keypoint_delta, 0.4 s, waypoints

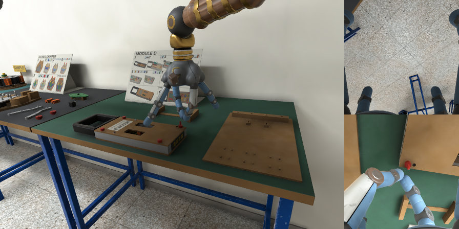R 28 236 609, 0 100 0, -47 0 88, 0, tips 0 -8 178, 134 0 168, 0 8 178, -131 0 169. L -1096 90 809, 0 100 0, 91 0 -42, 195, tips 0 110 179, 110 0 179, 0 -110 179, -110 0 179. Base. Camera 306, -2 35 93, 100 6 0

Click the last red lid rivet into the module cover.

R495512497500500500500500500t500503499i503500498m500496498r501500500 L500500500
